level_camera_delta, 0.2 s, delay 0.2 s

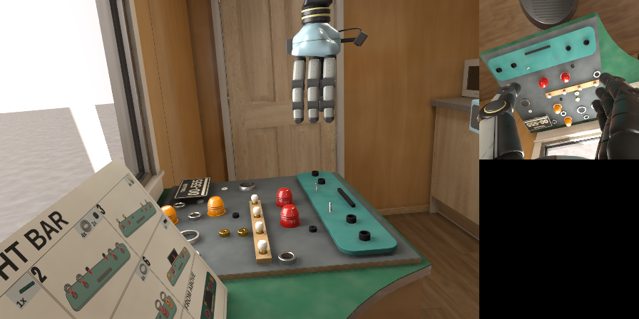R 169 96 757, 0 100 -1, -32 -1 -95, 145, tips 0 -85 176, 30 83 179, 0 83 179, -30 83 179. Base. Camera 381, -2 26 97, 100 9 0

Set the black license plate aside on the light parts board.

R420504556500529500472t500513500i500482499m500482499r500482499 B500500500
